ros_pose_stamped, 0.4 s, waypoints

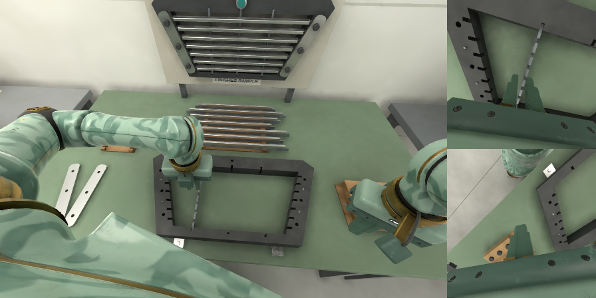R 322 -179 152, -1 1 -100, 15 99 1, 0. L 304 198 72, 1 1 -100, 36 -93 -1, 14. Base. Head 23 53. Camera 125 29 542, 56 24 -80, 40 -92 0
right_pose: {position: {x: 0.3223, y: -0.1792, z: 0.1518}, orientation: {x: -0.078, y: -0.997, z: -0.003, w: 0.004}}
right_gripper: {position: 0.0000}
left_pose: {position: {x: 0.3039, y: 0.1982, z: 0.0724}, orientation: {x: -0.983, y: -0.182, z: -0.004, w: 0.005}}
left_gripper: {position: 0.0142}
base: {forward: 0.0000, left: 0.0000, turn_left: 0.000}
head: {pan: 0.408, tilt: 0.920}

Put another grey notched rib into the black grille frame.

right_pose: {position: {x: 0.3223, y: -0.1789, z: 0.1518}, orientation: {x: -0.078, y: -0.997, z: -0.003, w: 0.004}}
left_pose: {position: {x: 0.3252, y: 0.2991, z: 0.0757}, orientation: {x: -0.913, y: -0.407, z: -0.003, w: 0.003}}
left_gripper: {position: 0.0222}
head: {pan: 0.407, tilt: 0.919}
